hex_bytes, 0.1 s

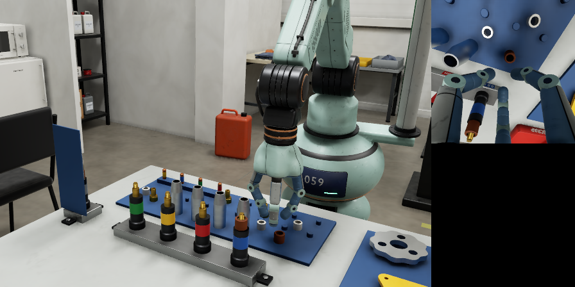R 122 390 739, 0 100 0, 76 0 -65, 28, tips 0 -22 146, 19 11 147, -19 11 147. Base. Camera 469, 1 32 95, 100 -2 0

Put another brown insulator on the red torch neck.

83C7FE8658017FA857CDF800800800800800800800800800800800800
